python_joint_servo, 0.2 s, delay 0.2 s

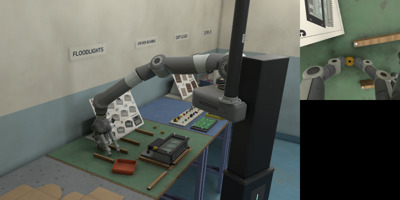R joints -17 93 41 49 141 -61 62, 636 385 25, 1 0 -100, -98 -18 -1, 18, tips 0 -22 176, 30 116 163, 0 19 177, -30 115 165. Torso joints 989. Base. Camera -789 1114 830, 76 -57 -31, -59 -81 4
arm.servo_j([-0.298, 1.630, 0.708, 0.847, 2.463, -1.072, 1.075])
arm.gripper.move(0.018)
arm.move_thumb(0.000, -0.022, 0.176)
arm.move_index(0.030, 0.116, 0.163)
arm.move_middle(0.000, 0.019, 0.177)
arm.move_ring(-0.030, 0.115, 0.165)
torso.move(0.989)
base.move(0.000, 0.000, 0.000)

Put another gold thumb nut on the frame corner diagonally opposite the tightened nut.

arm.servo_j([-0.295, 1.621, 0.708, 0.860, 2.462, -1.071, 1.080])
arm.gripper.move(0.003)
arm.move_thumb(0.000, -0.012, 0.172)
arm.move_index(0.030, 0.104, 0.171)
arm.move_middle(0.000, 0.003, 0.172)
arm.move_ring(-0.030, 0.104, 0.172)
